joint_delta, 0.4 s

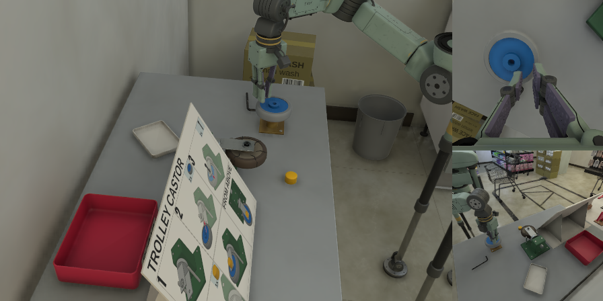R joints 41 107 -75 97 -71 101 -70, 710 93 933, 0 1 -100, 77 64 1, 16. Torso joints 563. Base. Camera 651 1235 1653, 10 -77 -63, -99 -16 3

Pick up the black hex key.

R576476451450458472590500
